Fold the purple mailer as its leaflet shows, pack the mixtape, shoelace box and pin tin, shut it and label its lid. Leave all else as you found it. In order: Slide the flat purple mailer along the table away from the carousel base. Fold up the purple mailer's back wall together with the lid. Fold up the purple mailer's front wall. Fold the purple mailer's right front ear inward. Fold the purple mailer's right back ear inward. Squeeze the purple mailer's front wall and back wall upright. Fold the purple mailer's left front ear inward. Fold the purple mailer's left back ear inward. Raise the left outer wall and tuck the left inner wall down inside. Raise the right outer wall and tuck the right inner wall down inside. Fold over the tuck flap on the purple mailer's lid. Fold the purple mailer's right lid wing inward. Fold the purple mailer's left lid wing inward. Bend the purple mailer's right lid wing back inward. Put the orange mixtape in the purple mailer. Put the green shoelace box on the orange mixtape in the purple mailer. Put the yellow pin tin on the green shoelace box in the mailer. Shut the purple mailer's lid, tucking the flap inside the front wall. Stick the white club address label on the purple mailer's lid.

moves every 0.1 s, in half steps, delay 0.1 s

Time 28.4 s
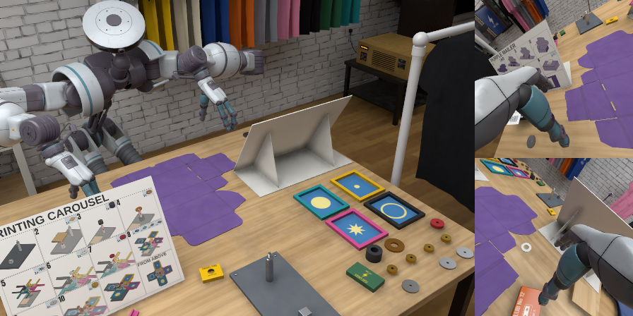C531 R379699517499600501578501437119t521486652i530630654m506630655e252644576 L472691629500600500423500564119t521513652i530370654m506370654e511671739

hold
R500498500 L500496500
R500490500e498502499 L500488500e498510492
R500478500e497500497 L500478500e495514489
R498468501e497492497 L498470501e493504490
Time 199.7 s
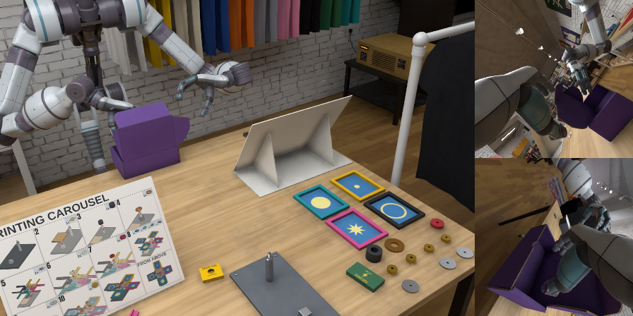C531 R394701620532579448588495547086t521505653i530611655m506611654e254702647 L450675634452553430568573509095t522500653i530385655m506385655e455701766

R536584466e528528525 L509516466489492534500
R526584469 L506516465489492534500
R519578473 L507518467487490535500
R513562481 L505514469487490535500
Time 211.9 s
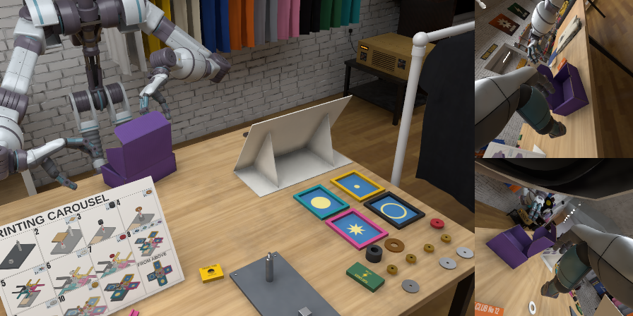C531 R374679537569570517545440566095t521500653i530615655m506616654e291659610 L411689634528586457555522580085t521495653i530389655m506389655e466690767

R523488522523504472500e503538518 L444516429496508487500
R522496531523502472500e500548523 L462524415501504483500
R517504537525500472500 L477530402504502480500
R514504540525500472500 L483534401508504479500
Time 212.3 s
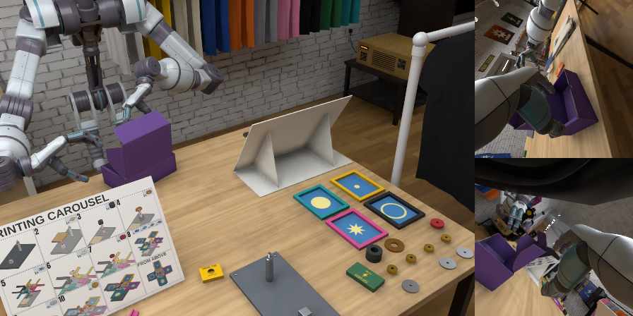C531 R379677543580554525534424556095t521500653i530615655m506616654e291666613 L402692619536582455560516578085t521495653i530389655m506389655e459694752

R514508542526500474500 L494544410509504481500
R515508544528498475500 L505556424506502486500
R515508544528498475500 L517572439504502493500
R514506540526498476500 L526582453
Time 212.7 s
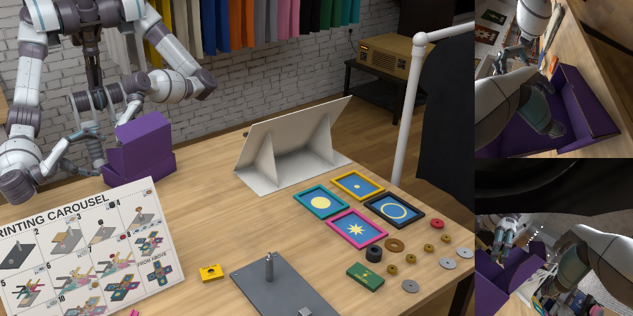C531 R382677553589529535516408537095t521500653i530615655m506616654e294682623 L402705599546579459563503577085t521495653i530389655m506389655e452694732

R510506526516500485500 L528582467
R505502509507500494500 L524574476498500501500
L518558484
L510548493
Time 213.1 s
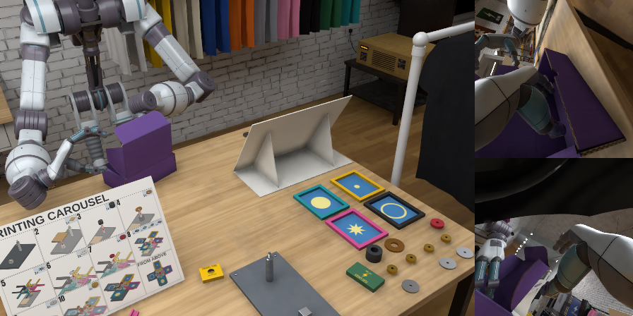C531 R383677556591520537509405530095t521500653i530615655m506616654e295686626 L407720593546579459563503577085t521495653i530389655m506389655e449697734

L506538498
L504532501
L504532501
hold
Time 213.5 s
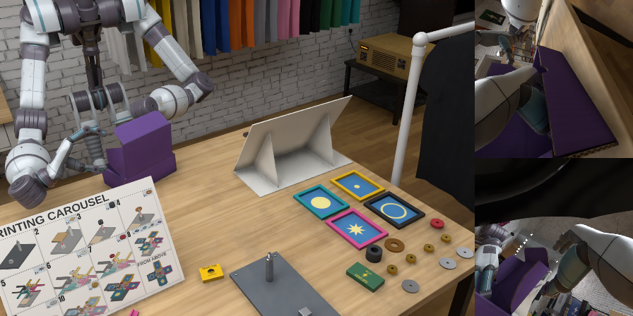C531 R383676557591520537509405530095t521500653i530615655m506616654e296686626 L407723593545578458564505577085t518494653i527390654m506389655e448698735

Lt505500500
Lt506500500
Lt507500500
Lt508500501i505499501
R503498495 Lt509500501
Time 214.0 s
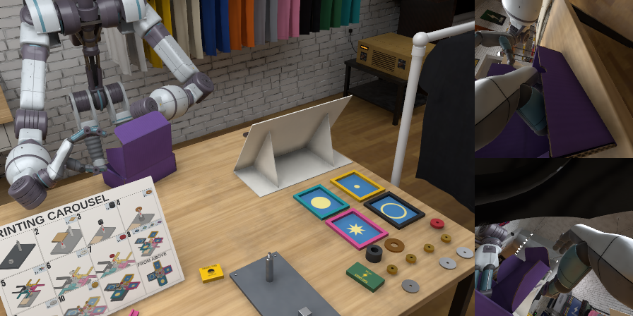C531 R383677557591520537509405530095t521500653i530615655m506616654e295686626 L407723593545578457564505577085t517495652i526390654m506389655e448699735

Lt510500501i506499501
Li506498501
R502500493 L508528498t511499501i507498501
Li507498501
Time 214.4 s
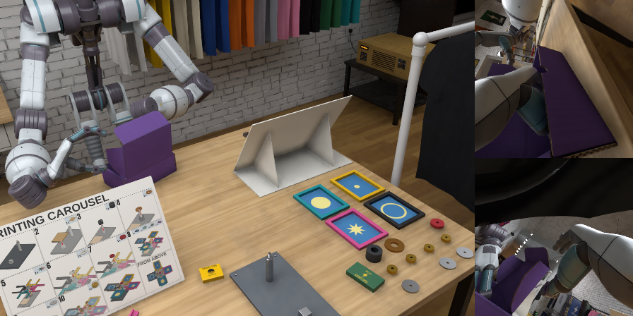C531 R383676557591520537509405530095t521500653i530615655m506616654e295686626 L407722593545578457564506577085t519495653i527390655m506389655e448699735

Lt511499501i508498501
R503498503t500496500i500504499m500503500 Li508498500
R507490517t500493500i500507499m500507500 Lt511500500
R510484526t500490500i500510500m500510500e481526520 Lt504498500i503498500m500501500
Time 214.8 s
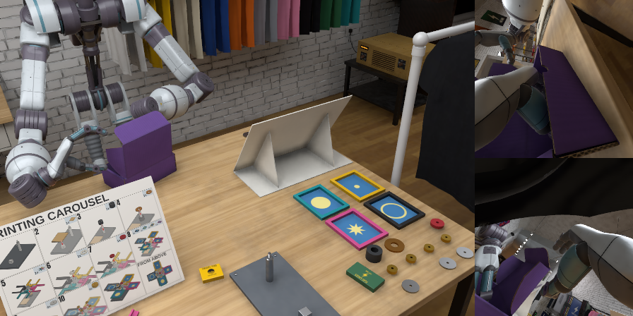C531 R384675559591520537509405530102t521497653i530619654m506619654e294688628 L407722592545578457563506577085t520495653i529390655m506389655e448699735

R512482528t500490499i500510499m500511500e483524520 Lt502493500i501501500m500502500
R510482528i500506499e487524520 Lt502494500i501502500
R511486530m500504500e490526522 Lt503496501i502501500
R513490531i500504499e490526524 Lt504497501
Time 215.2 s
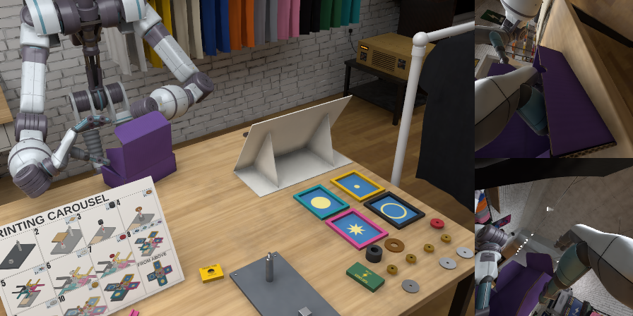C531 R386671566591521537510405530119t521487652i530625655m506630655e291694633 L407723593545578457563506577084t517494653i527390654m506391655e448699735

R517496535e493528525 Lt504498501m500499500
R523500537
R534502536t501500500
R546504528 Lt504498501i503500501
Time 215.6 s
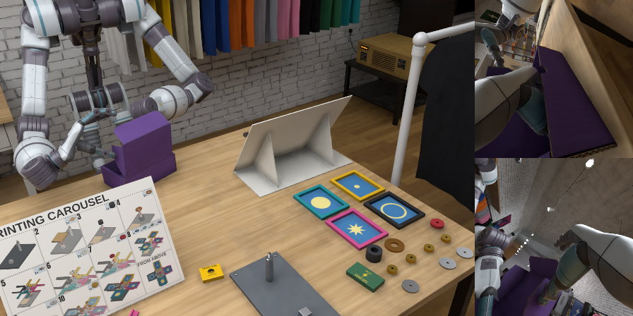C531 R390670575591521537509405530119t521486652i530629654m506630655e290699638 L407723593545578457563505577084t517495653i526390654m506390655e448699735

R556506519
R560508505 Lt504499500
R560512493 Lt504497500
R555514482 Lt504494500i504502500m500501499
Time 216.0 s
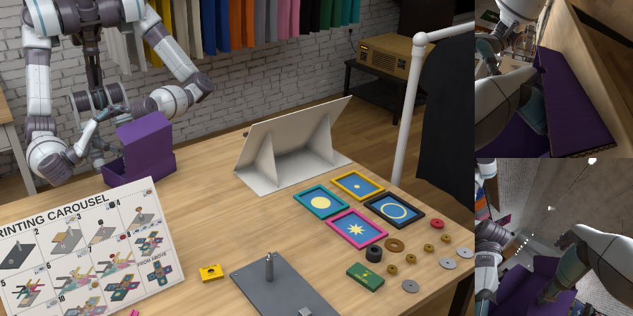C531 R402671577591520537509405530119t522485652i530629654m506630655e298699639 L407723593545578457564506577084t517495653i526390655m506390655e448699735

R546518474 Lt504495501m500501500
R536516473500500500500e529472477 Lt504496501i504501500
R527514478 Lt504498501
R505506490t499501500 Lm500499500
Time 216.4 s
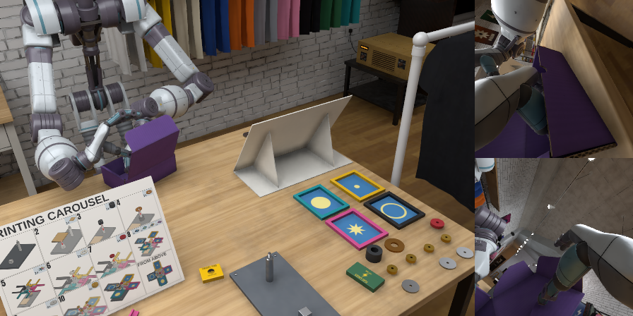C531 R409673573591520537509405530119t523487652i530629654m506630655e305694635 L407723593545578457564506577082t517493653i526390654m506391655e448699735

R481498508 Lt505500500i503500501
R453492518
R432490518t497499499
R424494504
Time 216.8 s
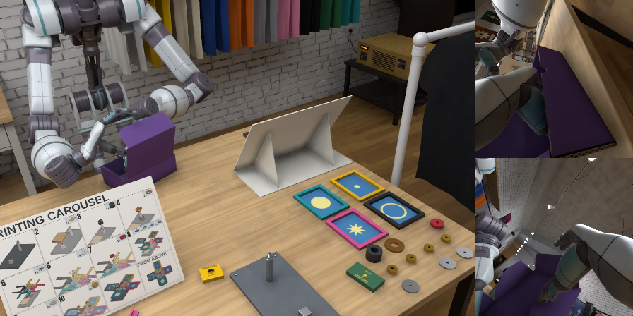C531 R403671576591521537510405530119t523488652i530629654m506630655e300697637 L407723593545578457564506577083t517493653i526390654m506390654e448699735

R427500480t498499499 Li504500500
R431502456t499499500e467484479
R433502436e475468464
R448504443t501500501e484468467 Lt505501501
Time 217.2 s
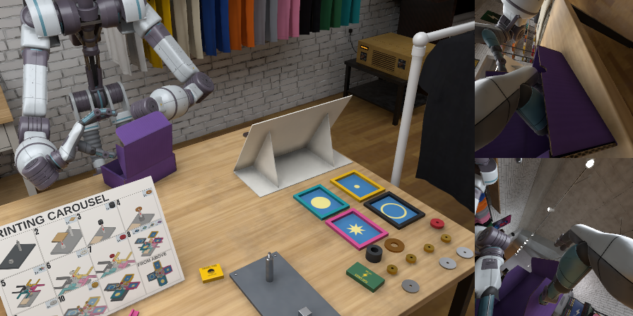C531 R387670571591520537509405530119t521486651i530630654m506630655e290699638 L407723593545578457564506577083t517493653i526390654m506390654e448699735

R476504469
hold
hold
hold
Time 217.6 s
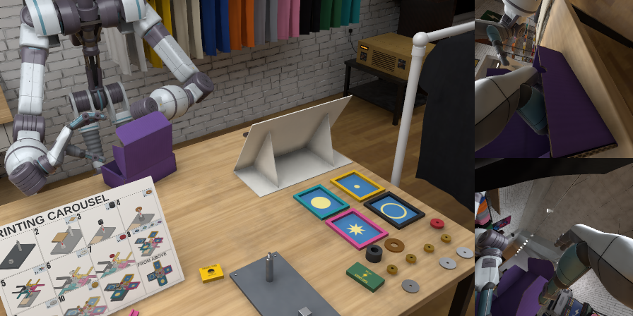C531 R382670566591520537509405530119t521486652i530630654m506630655e288694633 L407723593545578457564505577083t517493653i526390654m506390654e448699735

hold
R501506496
R503508495
R503508495
hold
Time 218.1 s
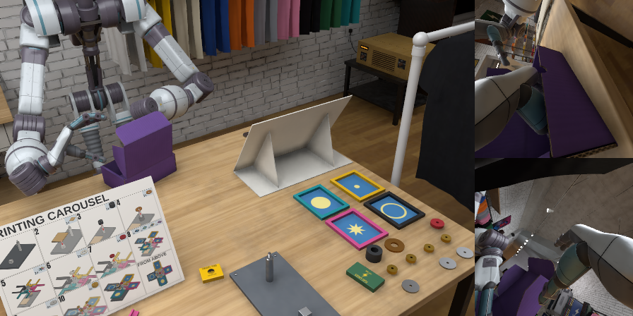C531 R382671566591520537509405530119t521486652i530630654m506630655e288694633 L407723593545578457564505577083t517494653i526390654m506390654e448699735

hold
R492504486488500510500t500504501i500499500m500498500 L501494502
R482504474477502519500t500507501i500495501m500494500 L493462506
R474498470469502522500t500510501i500492501m500491500 L484428511
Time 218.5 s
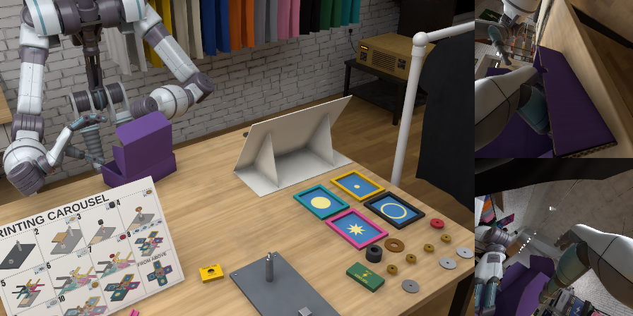C531 R380672563589529534516409538118t522489653i530627654m506628655e286692630 L406720593545579458564504577084t521494654i530390654m506390654e449698734

R474498474469502524500t500511501i500490501m500490500 L475410520m500499500
R475500478469502524500t500509501i500490500m500490500 L469416536
R474502476469500524500t500506500i500496500m500495500 L469426549i500499500
R476506474471500523500i500497500m500496500 L475444564
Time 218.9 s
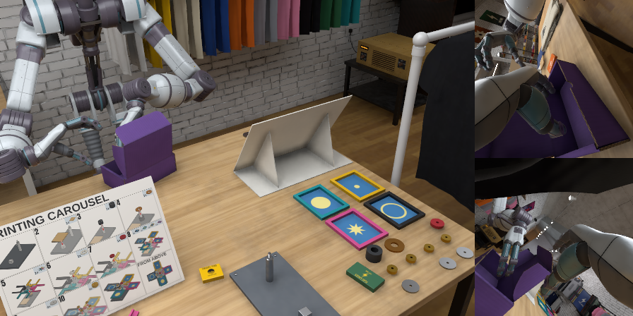C531 R374672558583551524530424557093t522503655i530615655m506616655e279683624 L400701600545579458564504577084t522494654i530390654m506389654e451694732

R477506471472500525500t500493499m500499500 L483458576501498502500
R479512473472498525500t500500501i500494500m500496500 L503472587501500510500
R480518475472498527500t500501500i500501500m500499500e479458473 L522478596503500516500
R484528473473496529500t500500499i500501500e482460476 L538486599503500518500
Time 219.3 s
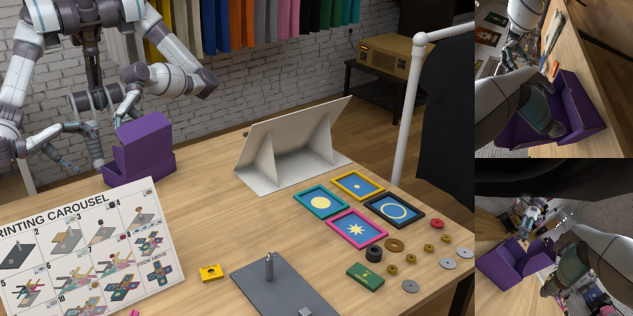C531 R370675552574566514540441570093t522500655i530612655m506613655e276676619 L399694615542581458564507577085t522494654i530389654m506389654e454694739

R485532471475496528500t500499499e491460478 L545488595505498517500
R485536469477496530500i500501500 L558490583507494517500
R482536468478496532500t500505501i500497500m500498500 L573490570509488516500
R482538468478494532500t500511501i500493500m500496500 L586494558511482516500
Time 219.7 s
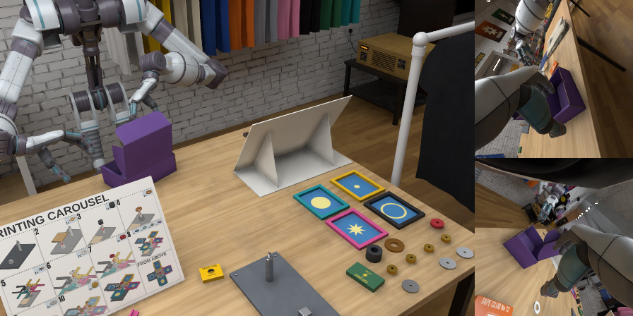C531 R366682545557582502548464580094t522500654i530614655m506613655e274668614 L409691634533586462560512579085t522494654i530389654m506389654e464691759

R484538467481494533500t500514501i499490501m500495500 L594492549511478517500
R486540467483494534500i500493500m500497500 L597492546511476517500
R485544465485494536500t500493499i500506500m500504500 L598492548510476518500
R483542463490494536500i500509499 L597492546510474520500
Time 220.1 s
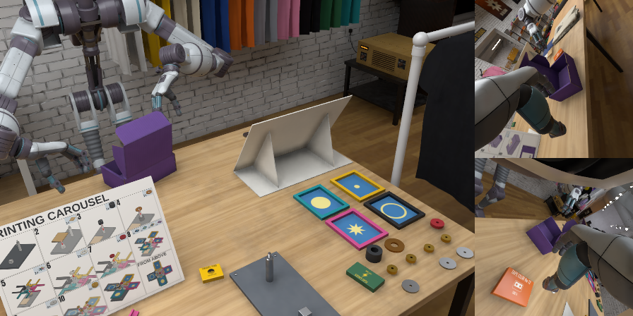C531 R361693536534594492549490586076t522512655i530606655m506610655e279658609 L431689647525593475543512589085t522494654i530389654m506389654e473680780

R483538463494496535500 L595492545510472520500
R491524478499498523500 L592494544508470521500
R498510492 L588494543506470521500
L585492542506470521500
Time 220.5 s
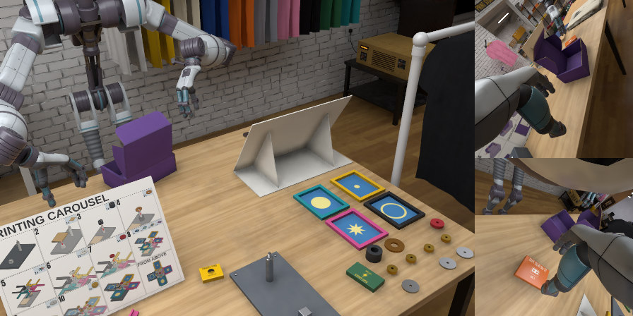C531 R358698531518598491548499588091t522503654i530614655m506614655e287651606 L451688657514598485521512597085t522494654i530389654m506389654e477671795

L576492538506472519500
L547496524503482512500
hold
L502502499
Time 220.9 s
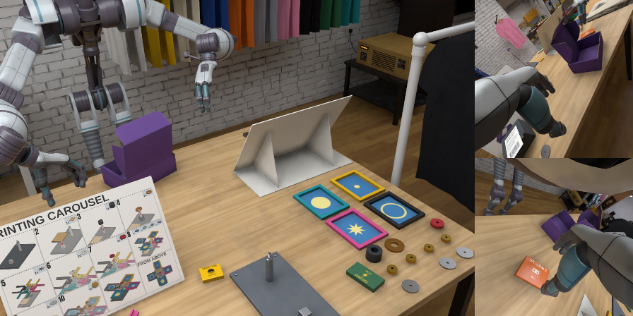C531 R357698531518598490548500587091t522503654i530614655m506614655e287651606 L461687663506599489507511599085t522494654i530389654m506389654e478666802

hold
hold
hold
R499500502
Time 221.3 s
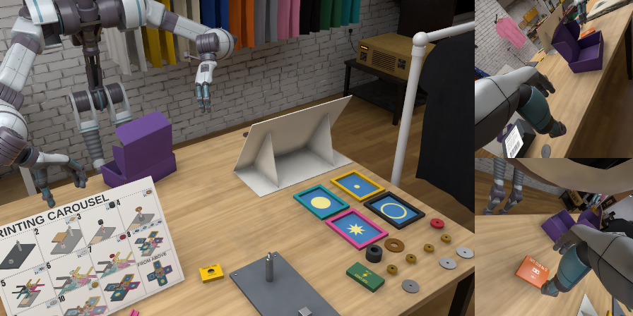C531 R358698531518598490549500587091t522503654i530614655m506614655e287651606 L461687662507599489507511599085t522494654i530389654m506389654e478666802

R499498504
R499498504 L498502501
R499498502
hold
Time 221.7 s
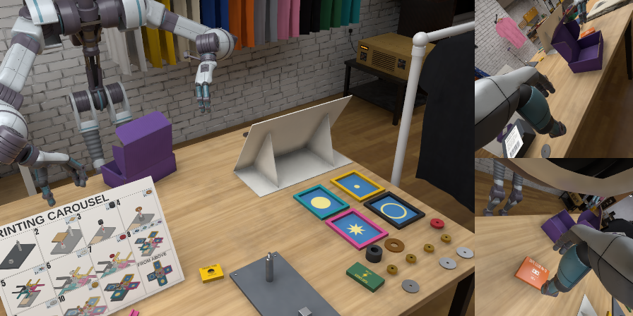C531 R357697532518598490549500587091t522503654i530614655m506614655e286652607 L461687662507599489507511599085t522494654i530389654m506389654e478666802

hold
hold
R499540498t500501500i500498500m500499500 L500500500
R499578496t500502500
R499594496t500499500i500499500
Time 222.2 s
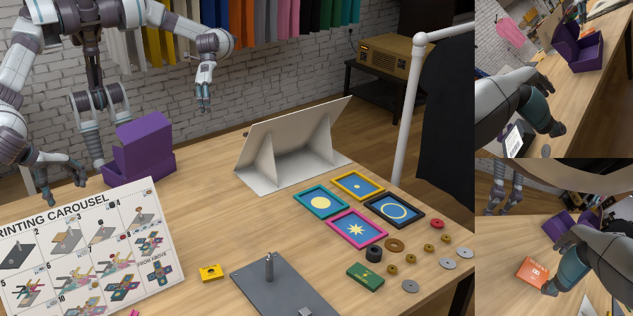C531 R357703532518598490549500587090t522503654i530613655m506613655e288654607 L461687663507599489507511599085t522494654i530389654m506389654e478666802

R501578496t500501500i500499500
R499564496t500504500i500496500m500498500
R498550501t500499500i500499500m499500500
R500536500t500499500i500501500m499500500
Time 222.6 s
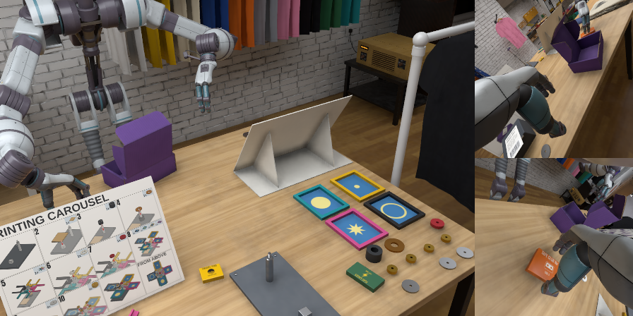C531 R357719531518598491548499587086t522505654i530610655m506612655e292657609 L461687662507599489507511599085t522494654i530389654m506389654e478666802

R500526500m500501500
R500516500
hold
hold
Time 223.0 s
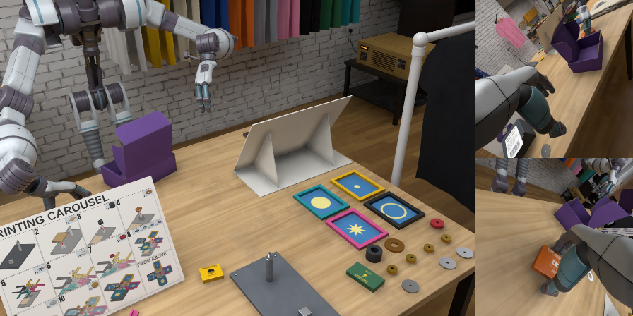C531 R357723531518598491549499587089t522503654i529612655m506613655e293657609 L461687662507599489507511599085t522494654i530389654m506389654e478666802

R500500500i501498500m500498500
R500496500t500503500i501495500m500495500
R500496500498500501500
Ri500494500m500495500
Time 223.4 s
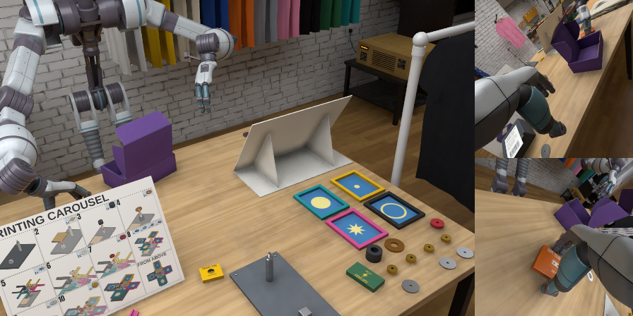C531 R357723531518598490549500587083t522505654i530608654m506609655e293658609 L461687662507599489507511599085t522494654i530389654m506389654e478666802

Rt500503500i500495500m500495500
Ri500495500m500495500
Rt500503500i500495500m500495500
Rt500503500i500495500m500495500
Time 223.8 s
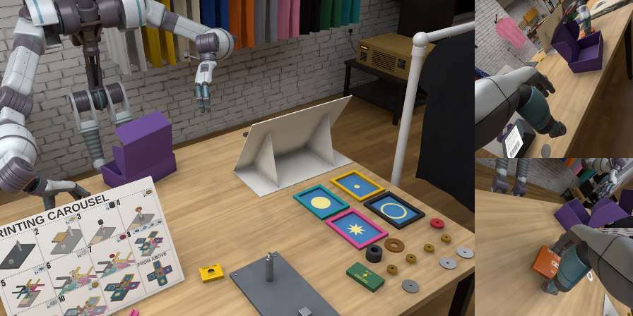C531 R357723531518598490549500587074t522508654i530602654m506603655e292658609 L461687662507599489507511599085t522494654i530389654m506389654e478666802

Rt500503500i500495500m500495500
Rt500503500i500495500m500495500
Rt500504500i500495500m500495500
Rt499500500i500499500m500499500
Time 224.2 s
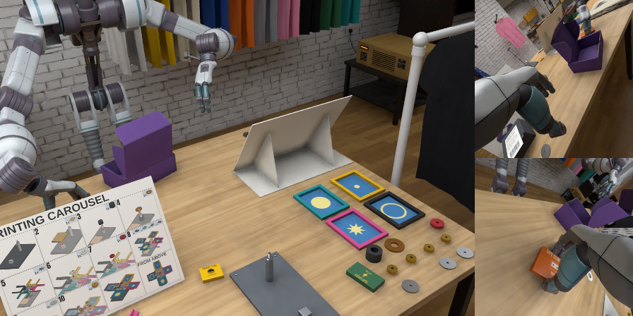C531 R357723531518598490549500587068t522510654i530597655m506598655e292658609 L461687662507599489507511599085t522494654i530389654m506389654e478666802

Rt500504500i500498500
Rt500508499i500496499m500499499
Rt500510499i500495499m500498499
Rm500497499
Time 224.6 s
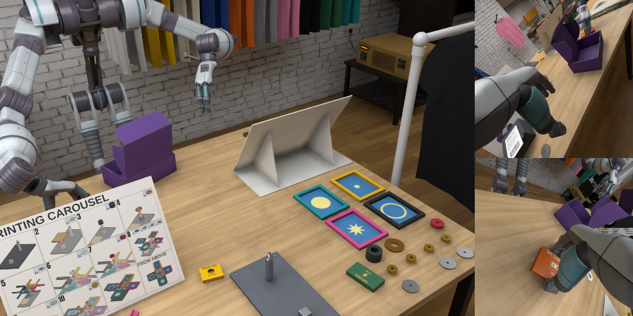C531 R357723531518598490549500587067t522511653i530597654m506598654e292658609 L461687662507599489507511599085t522494654i530389654m506389654e478666802

Rt500511500i500493500m500495500
R500496500
R500472500
R500442500
R499418504e468482491
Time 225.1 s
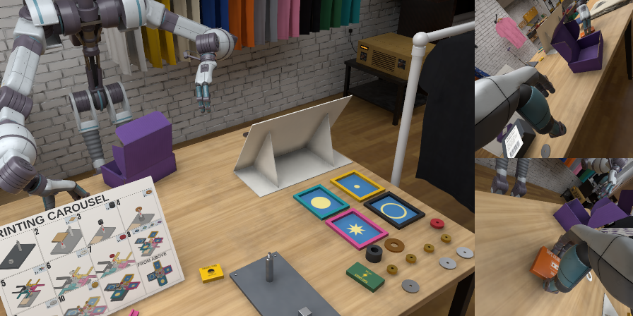C531 R357719531518598490549500587066t521511653i530597655m506598655e290657609 L461687662507599489507511599085t522494654i530389654m506389654e478666802

R500412513500502500500
R500426535500506500500
R502446562502512499500
R499468588502516499500
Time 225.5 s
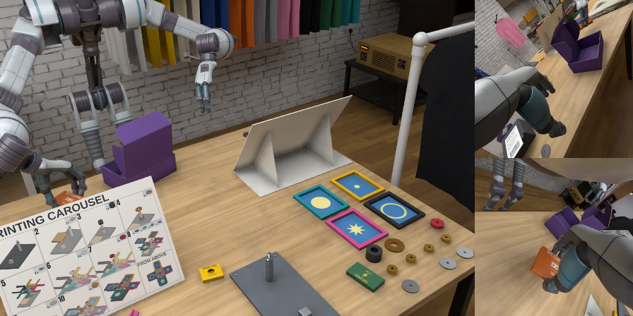C531 R357703534517598489550501586066t521511653i530596655m506597655e282657608 L461687662507599489507511599085t522494654i530389654m506389654e478666802

R499476602501518498500
R501482608501520498500
R505484607503520497500
R520490603503514497500e445532533
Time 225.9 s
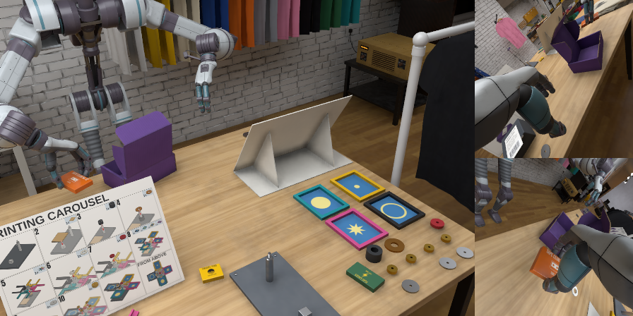C531 R357697558515598486563502578066t521511653i530596655m506597655e259671618 L461687662507599489507511599085t522494654i530389654m506389654e478666802

R537496596504508499500
R557500587502504499500
R572504583t501511500i499493499m500495499
R580506579
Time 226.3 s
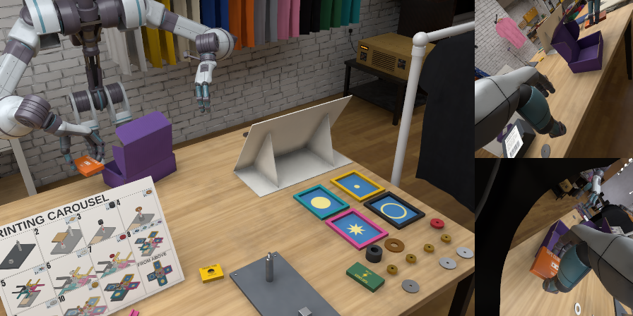C531 R364695575514598485568501574066t521511653i530596655m506597655e256674622 L461687663507599489507511599085t522494654i530389654m506389654e478666802

R578506573
R579506562
R581506549
R580510531
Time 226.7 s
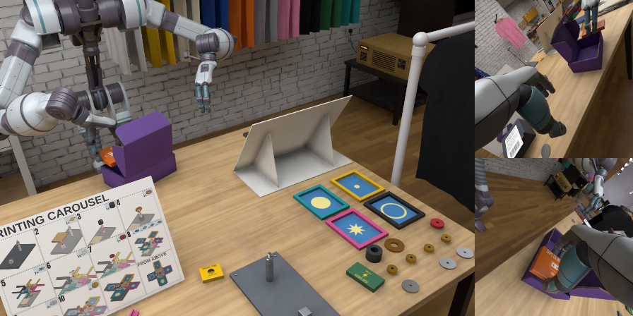C531 R383697592514598486568501574066t522511653i529596655m506597655e269680623 L461687663507599489507510599085t522494654i530389654m506389654e478666802

R575518515
R560534499
R541548490
R518566490
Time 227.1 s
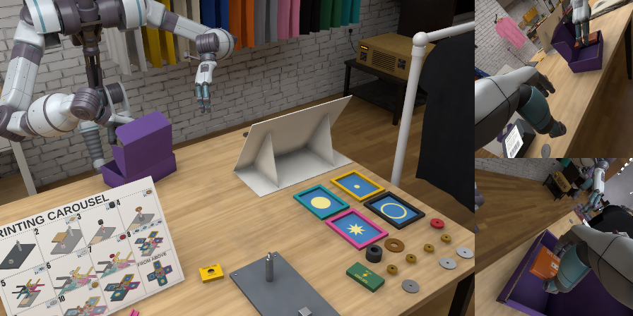C531 R398702595514598486568501574066t522511653i529596655m506597655e280683623 L461687662507599489507510599085t522494654i530389654m506389654e478666802

R503576497
R498572501
R498558501
R500538500
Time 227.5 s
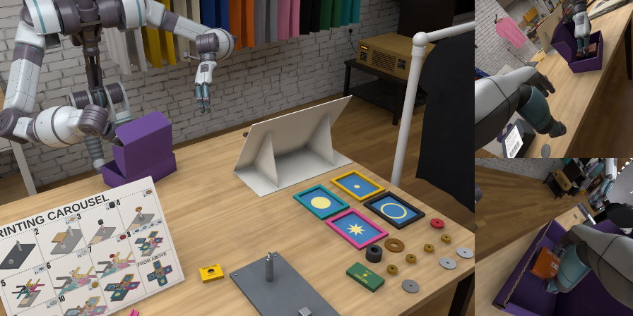C531 R399717594515598486568500574066t522511653i529596655m506597655e280688627 L461687662507599489507511599085t522494654i530389654m506389654e478666802

R500522500
hold
hold
hold
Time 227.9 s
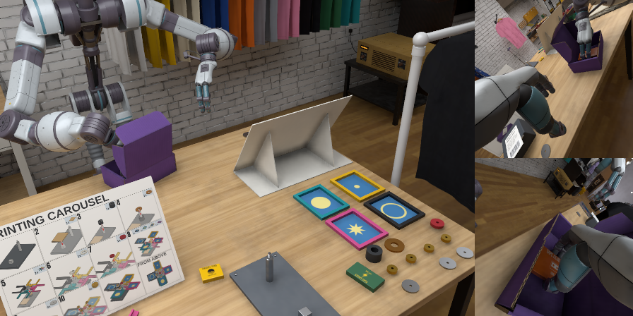C531 R399722594515598486568500574066t522511653i529596655m506597655e280688628 L461687662507599489507511599085t522494654i530389654m506389654e478666802

hold
R500500500t500509500i500495500m500497499
Rt500503500i500498500m500499500
Rt500499500i500501500m500501500
hold
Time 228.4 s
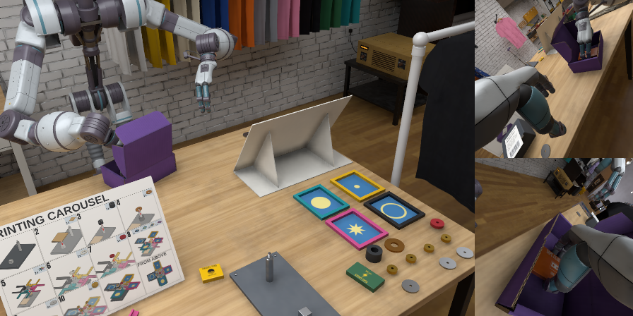C531 R399722594515598486568500574066t522510653i530597655m506597655e280688628 L461687662507599489507511599085t522494654i530389654m506389654e478666802

Rt500499500i500501500m500501500
Ri500501500m500501500
Rt500497500i500503500m500503500
Rt500494500i500508500m500508500
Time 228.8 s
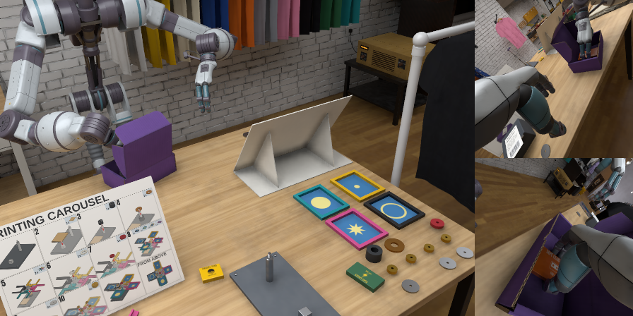C531 R399722594515598486568500574070t522508653i530598655m506599655e280688628 L461687662507599489507511599085t522494654i530389654m506389654e478666802

Rt500494500i500511500m500511500
Rt500497500
Rt500501500
Rt500502500
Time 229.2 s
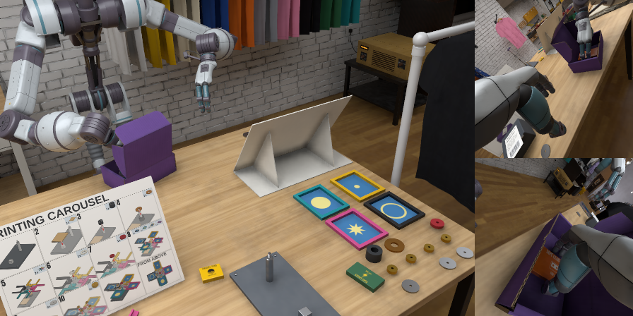C531 R399722594515598486568500574086t522503653i530609655m506610655e280688628 L461687662507599489507511599085t522494654i530389654m506389654e478666802

Rt500503500
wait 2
R500492500
R498480501
R499454502
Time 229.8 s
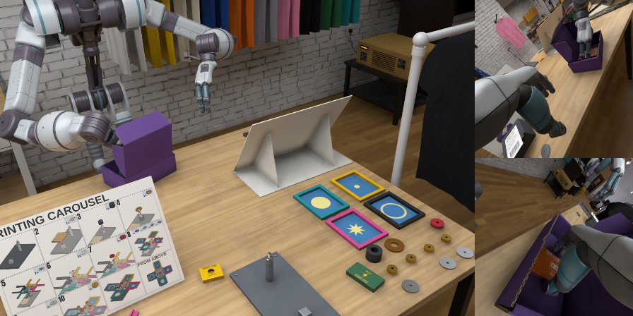C531 R399720594515598486568500574084t522506653i530610655m506610655e280688627 L461687662507599489507511599085t522494654i530389654m506389654e478666802

R495432506
R485414506
R473410508
R452424502
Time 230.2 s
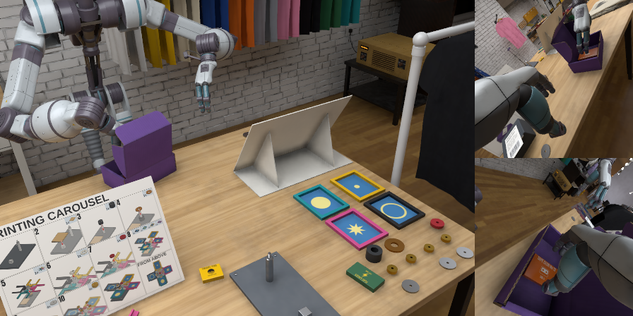C531 R396703595515598485568501574084t522506653i530610655m506610655e277683624 L461687662507599489507511599085t522494654i530389654m506389654e478666802

R433444491
R420464469
R418476447
R420484434m500499500
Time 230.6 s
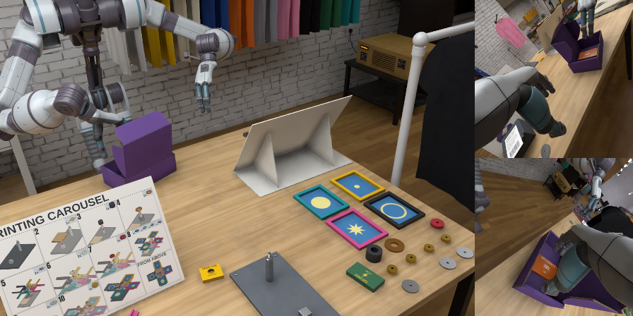C531 R380693589515598485568501574084t522506653i530610655m506610655e266678622 L461687663507599489507511599085t522494654i530389654m506389654e478666802

R421486430502502501500t500498500i500502500m500502500
R421482431502512501500t500494500i500506500m500505500
R421474438501524502500t500491500i500509500m500509500
R419470445501532502500t500489500i500510500m500511500
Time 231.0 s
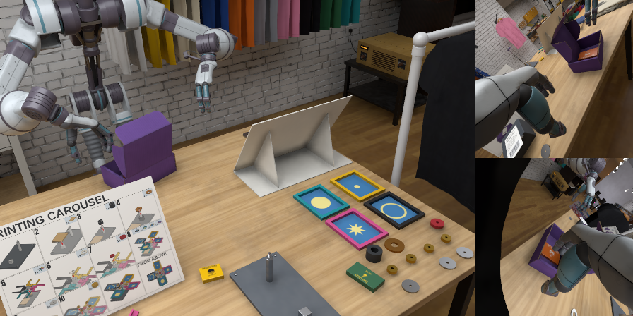C531 R363689575514598486574500568095t522501654i530616655m505615655e255673621 L461687662507599489507511599085t522494654i530389654m506389654e478666802

R420466449501536502500t500491500i500509500m500509500
R420466449502538501500
R421464446502538499500
R421468446501538502500
